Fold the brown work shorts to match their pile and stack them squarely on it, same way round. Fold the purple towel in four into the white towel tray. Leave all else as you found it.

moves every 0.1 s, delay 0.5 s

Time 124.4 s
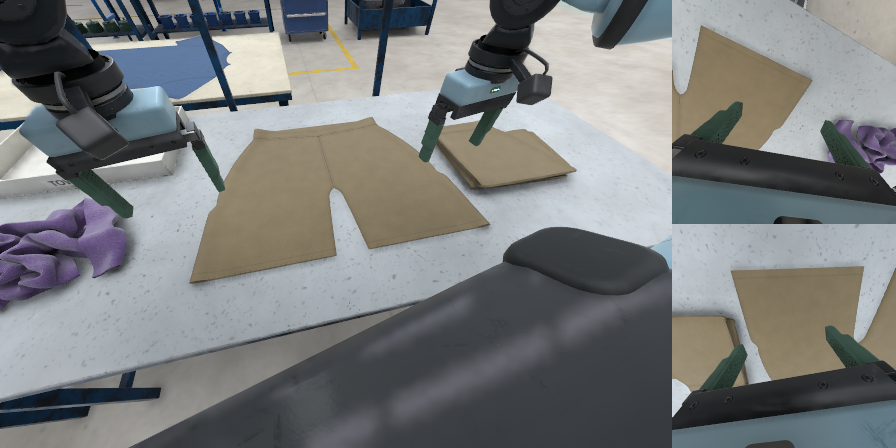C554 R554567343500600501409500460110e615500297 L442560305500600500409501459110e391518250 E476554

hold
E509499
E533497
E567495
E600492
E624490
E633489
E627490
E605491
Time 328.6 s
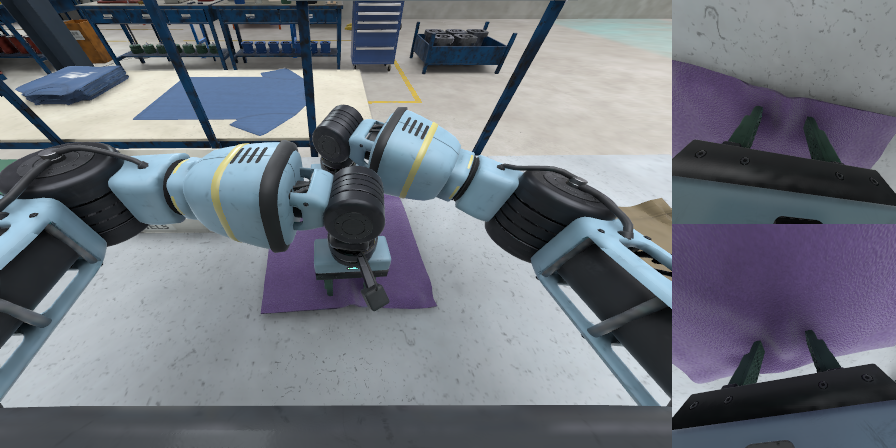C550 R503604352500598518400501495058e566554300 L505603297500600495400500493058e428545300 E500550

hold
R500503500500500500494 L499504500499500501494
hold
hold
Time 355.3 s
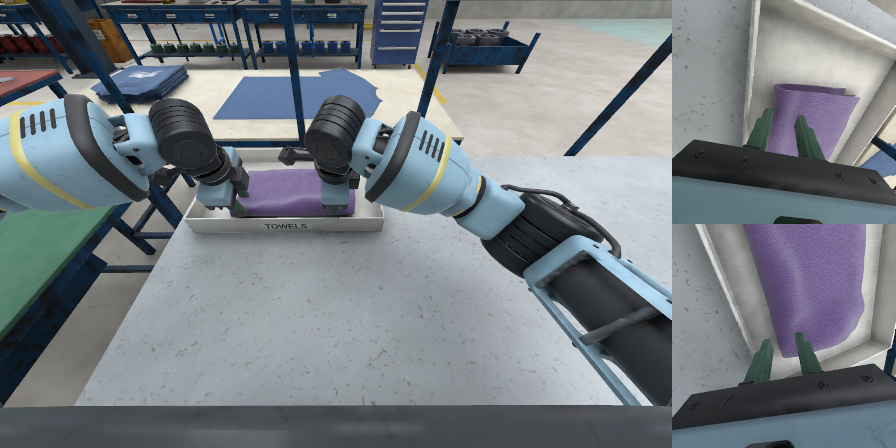C550 R501593345500595531499469595032e568562298 L445592344500595531499469595032e383541281 E500550

R500482497496499499503e500476503 L500481498496499500503
R501487496497496499500e503479503 L499487496497497500500
R501488496498492499503e508480501 L499488496498495500503
R503490496499490498500e507481501 L499490495499495499500
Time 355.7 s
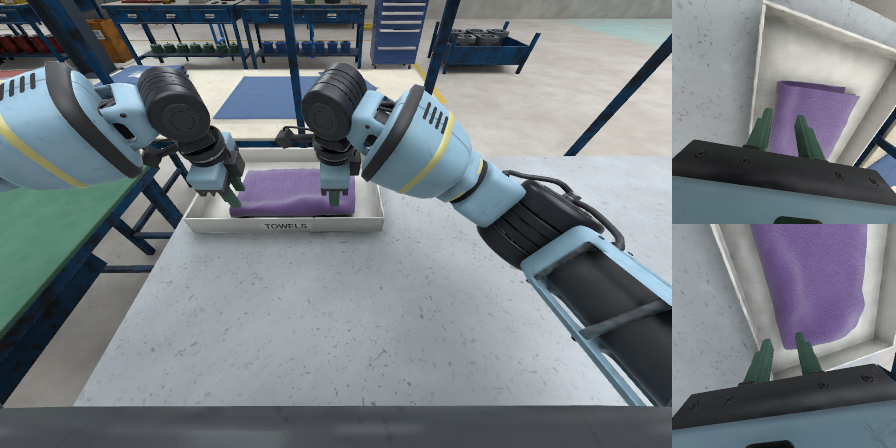C550 R501585343500598522499478598032e565558299 L445585343500598522499478598032e385537282 E500550

R504490496499490498500e509481500 L499490496500495499500
R505491494499490498500e509482500 L498491495499495499500
R506490494499490499505e511483499 L498491495499494499505
R507490495499490499500e510486499 L497491495499494499500
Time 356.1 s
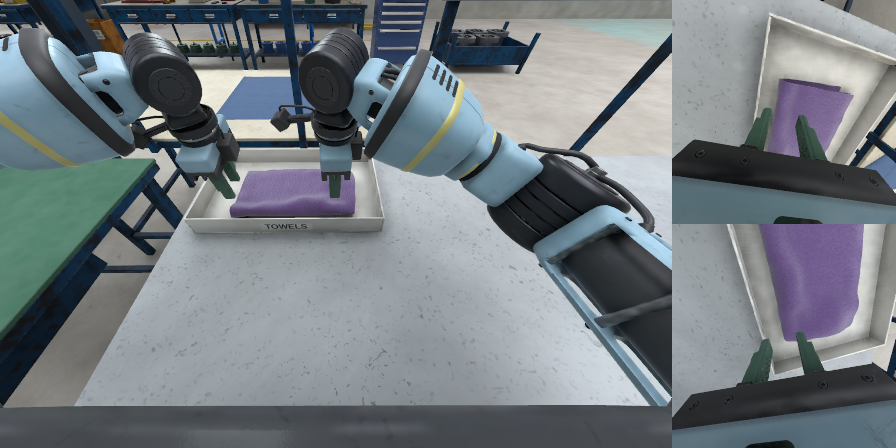C550 R501578342500599517494483598038e565550300 L444578341499599517496483598038e387533283 E500550

R509492495499490498503e512488498 L496492494499495500503
R510492494499490498500e511490498 L496492494499495500500
R510492493499491499500e514490497 L496492493499494499500
R511493493499491499500e514491497 L496494493499494499500
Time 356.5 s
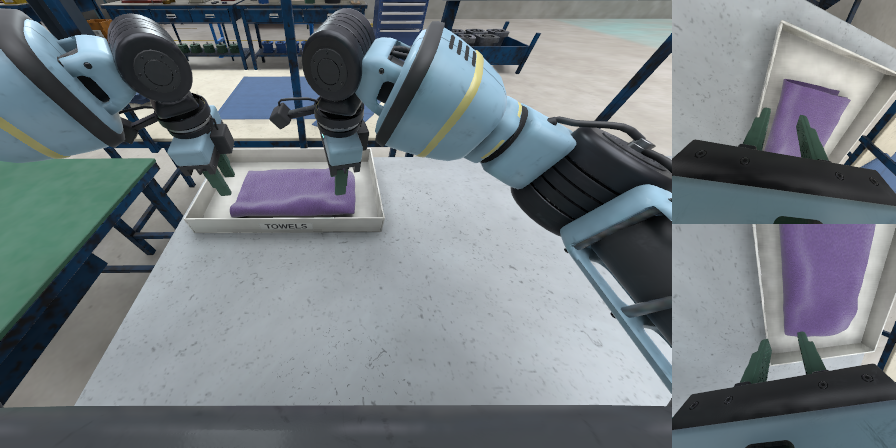C550 R503574340500599515479485597043e568542300 L444573340500599516488484598043e386531282 E500550

R513494493499490498505e513490497 L495495492499495499505
R514493493500490498500e513491497 L494493493499495499500
R514494492499490498500e515494496 L494494492499495500503
R515495492499491498500e516491496 L494495491499495500500
